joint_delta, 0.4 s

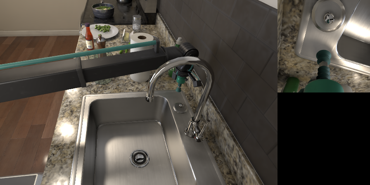R joints -9 94 293 279 0 -94 -115, 1087 163 985, 0 0 -100, -83 -56 0, 40. Torso joints 611. Camera 803 -437 1530, 12 74 -67, 99 -13 4

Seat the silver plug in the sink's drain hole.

R525499501501500501442500
